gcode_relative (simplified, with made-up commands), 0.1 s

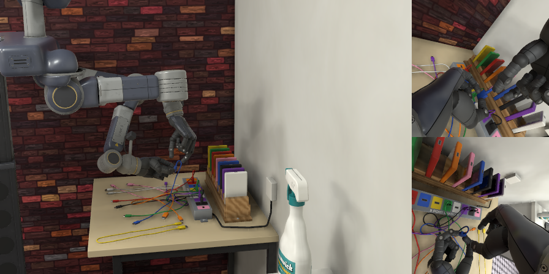R 464 -33 184, -39 -4 -92, 72 -63 -28, 16, tips 15 25 124, 15 69 125, 7 43 74, -10 40 66, -21 40 59. L 463 -18 126, 80 -52 -30, -51 -85 12, 5, tips 18 -33 106, 18 -60 108, 6 -45 62, -10 -43 56, -22 -42 51. Base. Camera -71 -1752 739, 34 91 -26, 94 -35 -1

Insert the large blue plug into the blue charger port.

T1 G91 G1 X0.7 Y5.4 Z-10.0 A-0.5 B-0.3 C0.0 S9.7
T2 G91 G1 X0.0 Y0.3 Z0.0 A0.0 B0.0 C0.0 S0.0
